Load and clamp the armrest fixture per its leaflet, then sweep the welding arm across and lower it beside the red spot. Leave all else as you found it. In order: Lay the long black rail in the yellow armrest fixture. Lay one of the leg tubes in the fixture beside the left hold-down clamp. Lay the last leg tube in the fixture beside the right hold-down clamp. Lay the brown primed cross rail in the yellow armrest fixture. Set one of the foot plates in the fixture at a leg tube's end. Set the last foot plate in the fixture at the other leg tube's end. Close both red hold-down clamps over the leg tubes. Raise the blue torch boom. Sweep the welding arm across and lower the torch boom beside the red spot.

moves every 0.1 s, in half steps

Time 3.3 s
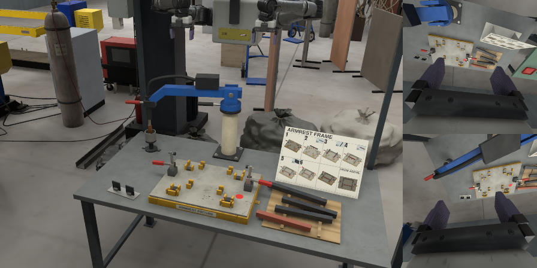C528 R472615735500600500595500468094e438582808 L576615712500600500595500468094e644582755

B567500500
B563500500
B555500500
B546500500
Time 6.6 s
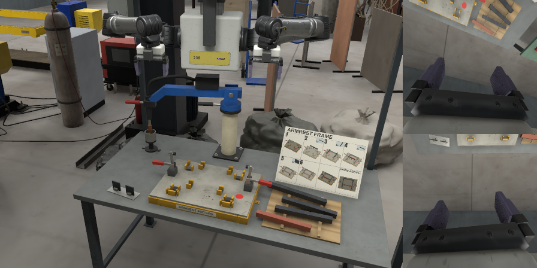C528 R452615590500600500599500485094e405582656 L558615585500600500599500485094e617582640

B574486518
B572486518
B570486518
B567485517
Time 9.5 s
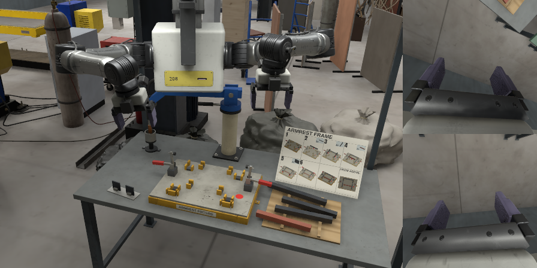C528 R450628506517598507598484486094e386593562 L552615514500600500600500499094e603582577

R527578525524530467500
R529582531529536465500
R531582536533542463500
R532582539538546461500
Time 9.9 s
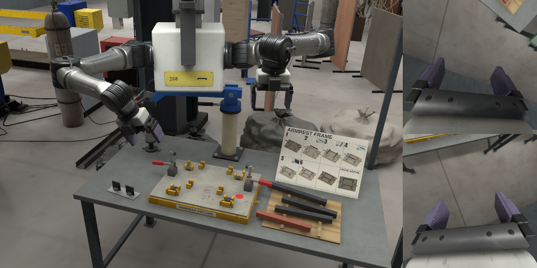C528 R457646513546587518583466456094e379607563 L552615514500600500600500499094e603582577

R530580542544552462500
R526574545551556463500
R519572546557560464500
R515570546564564463500
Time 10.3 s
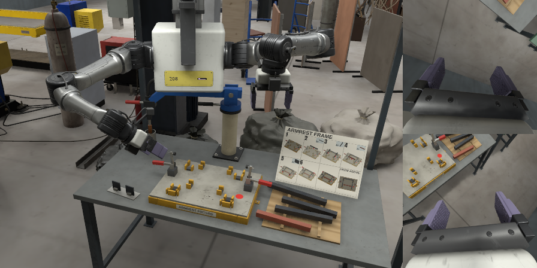C528 R462660521571568521554468422094e371624570 L552615514500600500600500499094e603582577

R508568545569566466500
R499566542577568468500
R489566539581570470500
R480568539584570473500e459568576
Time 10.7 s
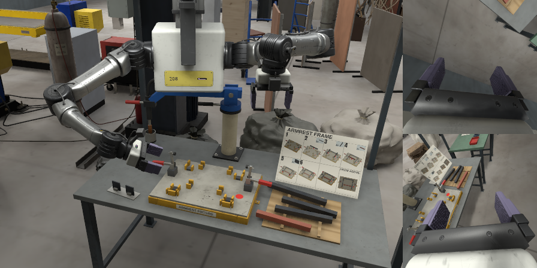C528 R463676530593537506500516401094e362639582 L552615514500600500600500499094e603582577

R472572542587570475500e459560580
R462576543591570477500e459550584
R452582545591570480500e460538585
R445584550591570481500e462528586
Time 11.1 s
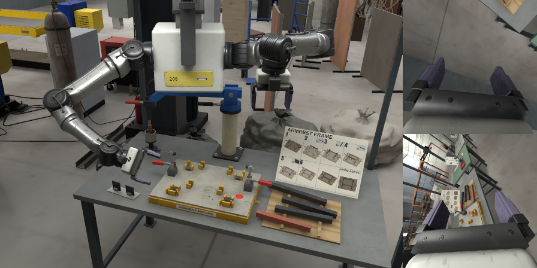C528 R455691539594526477465573441094e354649599 L552615515500600500600500499094e603582577

R438588558591570486500e465520585
R433590569590570488500
R430588579586568490500
R429586589585568492500
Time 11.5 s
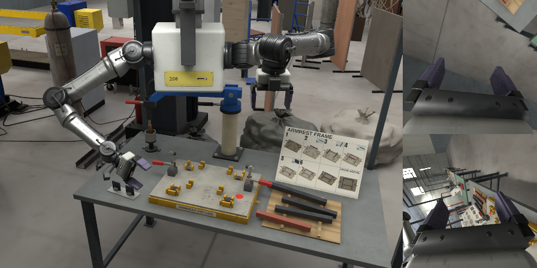C528 R442710553579541454462591516094e347652616 L552615515500600500600500499094e603582577

R429582598581566495500
R431574604577562499500
R432566609571558503500
R434556610566556507500
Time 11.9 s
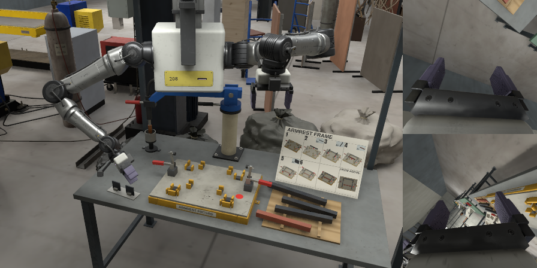C528 R429724571560564452482569570094e342649630 L552615515500600500600500499094e603582577

R440546613561552509500
R445536611556548509500
R449526607551544510500
R453518600545540512500
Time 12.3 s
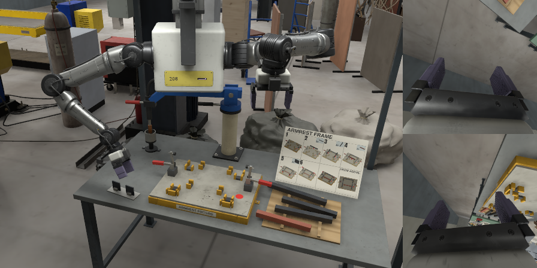C528 R415733597538587468514529595094e338643638 L552615515500600500600500499094e603582577

R460512590540534514500
R466506579534528513500e493482521
R472502567528524512500
R478500556522520509500
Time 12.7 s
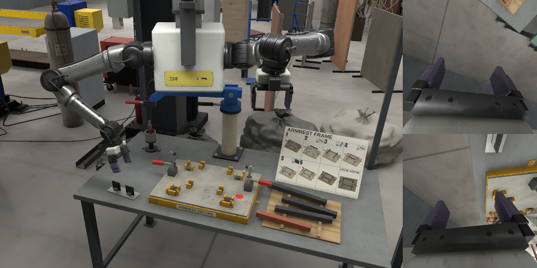C528 R408735615524596484534507594094e337639642 L552615515500600500600500499094e603582577

R483498541517514506500
R488498528512508504500
R492500516507504504500
R497500505
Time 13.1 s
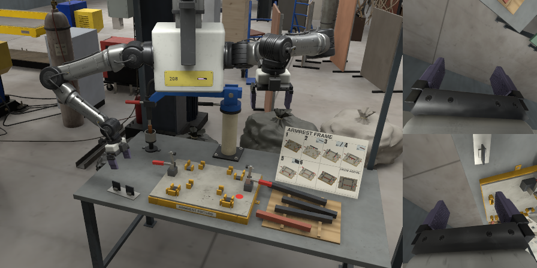C528 R405734621520598491540500591094e336637643 L552615515500600500600500499094e603582577

hold
hold
L507510504500504500460
L513524509503508499460
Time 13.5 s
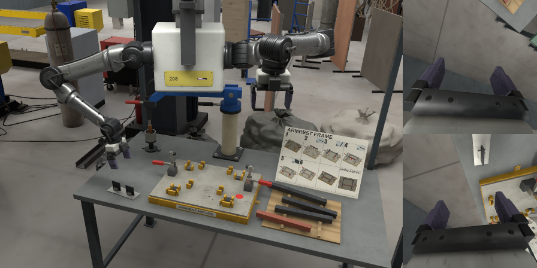C528 R405734621519598492541500591094e336637643 L552616515500600500600500498094e603582577

L527546518504512500460
L535564523504518500500
L548582529507524499465
L552590534507528499500
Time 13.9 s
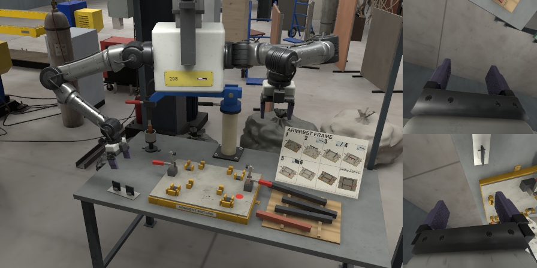C528 R405734621519598492540500591094e336637643 L559628519501600504599500486068e610589581

L555594537509528500500e542540535
L555594537508530497500
L556594540508530497500
L557592543508530497500
